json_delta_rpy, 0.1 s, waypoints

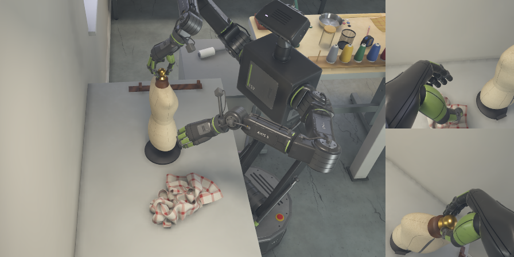R 442 -193 463, 0 1 -100, 91 -41 0, 23, tips 15 27 124, 24 63 125, 6 67 125, -10 40 59, -21 39 54. L 466 33 354, -11 -51 -85, -97 23 -1, 59, tips 15 -9 124, 21 -84 126, 4 -84 126, -13 -84 121, -28 -86 109. Base. Camera 1084 831 1509, -41 -52 -75, -82 58 4

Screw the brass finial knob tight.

{"right": {"position": {"x": -0.2, "y": 0.4, "z": 0.2}, "rotation": {"roll": -0.2, "pitch": 0.3, "yaw": -37.8}, "grip": 0.08, "thumb": {"thumb_x": 2.5, "thumb_y": 14.0, "thumb_z": -3.9}, "index": {"index_x": -1.0, "index_y": -6.0, "index_z": -2.0}, "middle": {"middle_x": 0.0, "middle_y": -7.0, "middle_z": -2.0}, "ring": {"ring_x": -0.1, "ring_y": 0.9, "ring_z": -1.5}, "little": {"little_x": 0.0, "little_y": 1.0, "little_z": -2.0}}, "left": {"position": {"x": 0.3, "y": -0.2, "z": 0.0}, "rotation": {"roll": 0.1, "pitch": 0.1, "yaw": -0.6}, "grip": 0.63, "thumb": {"thumb_x": 0.0, "thumb_y": 0.6, "thumb_z": 0.9}, "index": {"index_x": 0.0, "index_y": 0.1, "index_z": 0.0}, "middle": {"middle_x": 0.0, "middle_y": 0.2, "middle_z": 0.0}, "ring": {"ring_x": 0.0, "ring_y": 0.5, "ring_z": -0.1}}, "base": {"forward": 0.1, "left": -0.2, "turn_left": 0.0}}
